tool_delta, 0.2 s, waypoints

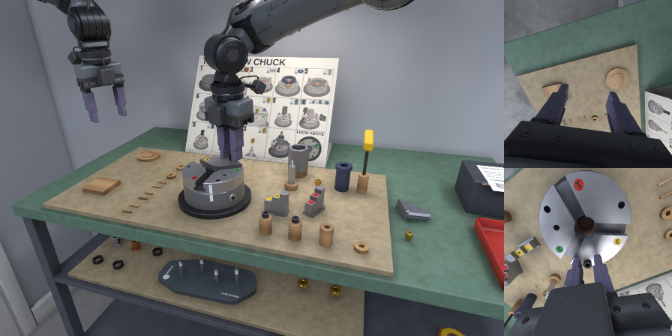R -52 279 662, 0 100 0, -81 0 59, 21. L -367 223 802, 0 100 0, 69 0 73, 62. Base. Camera 382, -1 43 90, 100 2 0

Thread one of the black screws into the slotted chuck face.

R500501500500500393500 L501500501500500501500 B501500500
